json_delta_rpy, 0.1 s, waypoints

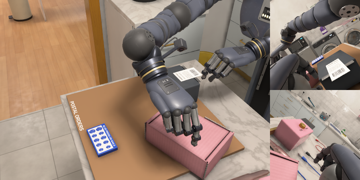R 702 53 139, 7 30 -95, 22 93 31, 32, tips 15 14 124, 15 79 125, 6 43 74, -10 40 66, -21 39 59. L 437 -48 104, 44 -32 -84, -79 31 -53, 8, tips 15 -30 124, 15 -63 125, 6 -44 73, -10 -40 66, -21 -39 59. Base. Camera 1041 251 574, -54 -56 -63, -71 71 -2

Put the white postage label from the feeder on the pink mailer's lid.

{"right": {"position": {"x": 0.8, "y": 0.6, "z": 0.2}, "rotation": {"roll": -0.3, "pitch": -0.1, "yaw": 0.2}, "thumb": {"thumb_x": -0.5, "thumb_y": -0.4, "thumb_z": -0.1}, "index": {"index_x": 0.0, "index_y": 0.2, "index_z": 0.0}, "middle": {"middle_x": 0.0, "middle_y": 0.2, "middle_z": -0.2}, "ring": {"ring_x": 0.0, "ring_y": 0.1, "ring_z": -0.4}, "little": {"little_x": 0.2, "little_y": 0.2, "little_z": -0.6}}, "left": {"position": {"x": -38.8, "y": -34.1, "z": -9.5}, "rotation": {"roll": -9.2, "pitch": -11.7, "yaw": -2.3}, "grip": 0.14, "thumb": {"thumb_x": -0.4, "thumb_y": 3.4, "thumb_z": 0.5}, "index": {"index_x": -0.7, "index_y": -3.6, "index_z": 0.7}, "middle": {"middle_x": 0.0, "middle_y": 0.0, "middle_z": 0.8}, "ring": {"ring_x": -0.1, "ring_y": 0.1, "ring_z": 0.5}, "little": {"little_x": -0.2, "little_y": -0.1, "little_z": -0.7}}}
